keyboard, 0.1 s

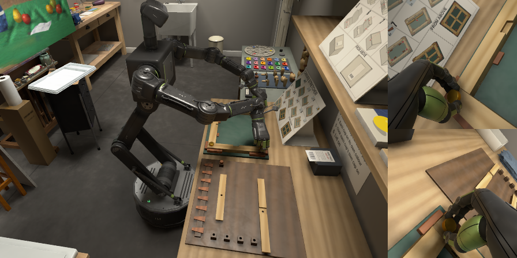R 325 874 965, 1 100 -1, 18 -1 -98, 18, tips 12 31 124, 25 64 125, 5 63 125, -10 41 57, -22 41 52. L 375 873 1318, 0 100 1, -79 0 62, 18, tips 15 -33 123, 24 -64 125, 6 -68 125, -9 -41 57, -22 -41 52. Base. Camera 926, -2 61 79, 100 3 0

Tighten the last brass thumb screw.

R> e1 x15 L> e1 x15
